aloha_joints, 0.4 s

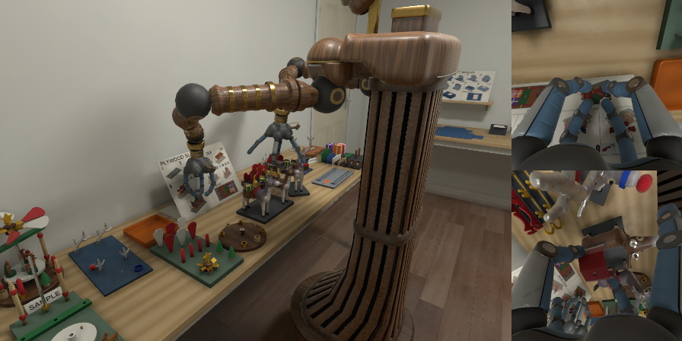R joints 12 99 -103 132 81 -78 5, 410 74 245, 14 -1 -99, -43 90 -6, 69, tips 0 -44 179, 132 0 169, -1 45 180, -132 0 169. L joints 60 93 -116 105 86 -64 -4, 628 373 111, -1 0 -100, -65 76 0, 34, tips 0 27 178, 27 0 179, 0 -26 178, -26 0 179. Torso joints 384. Base. Camera -380 1232 711, 58 -73 -35, -79 -62 -2
[1.040, 1.614, -2.032, 1.833, 1.493, -1.117, -0.069, 0.17, 0.000, 0.027, 0.178, 0.027, 0.000, 0.179, 0.000, -0.026, 0.178, -0.026, 0.000, 0.179, 0.210, 1.727, -1.804, 2.302, 1.409, -1.368, 0.090, 0.35, 0.000, -0.044, 0.179, 0.132, 0.000, 0.169, -0.001, 0.045, 0.180, -0.132, 0.000, 0.169, 0.384, 0.000, 0.000, 0.000]

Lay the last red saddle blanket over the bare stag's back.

[1.038, 1.605, -2.040, 1.826, 1.484, -1.111, -0.070, 0.17, 0.000, 0.027, 0.178, 0.027, 0.000, 0.178, 0.000, -0.027, 0.179, -0.026, 0.000, 0.179, 0.184, 1.610, -1.960, 2.256, 1.220, -1.319, 0.119, 0.28, 0.000, -0.040, 0.178, 0.131, 0.000, 0.169, 0.000, 0.039, 0.178, -0.132, 0.000, 0.168, 0.391, 0.000, 0.000, 0.000]
